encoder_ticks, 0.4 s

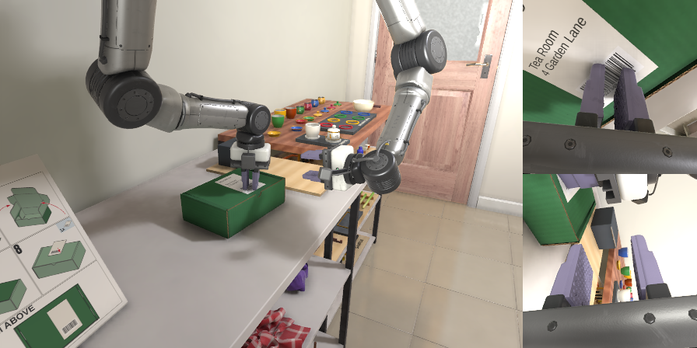R joints -26 27 -77 82 -108 -87 37, 38 -128 150, 99 3 -12, 12 0 99, 40. L joints 24 5 -100 85 22 -77 37, 178 -71 85, 3 0 -100, -85 -53 -3, 14. Torso joints 727. Base. Camera -389 576 457, 59 -72 -37, -78 -63 -1
1754,2354,1167,2979,816,1055,2467,40,2321,2108,911,3018,2293,1171,2472,14,727,0,0,2048

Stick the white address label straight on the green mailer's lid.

1754,2354,1167,2981,816,1056,2465,40,2329,2126,919,3074,2300,1131,2477,14,727,0,0,2048
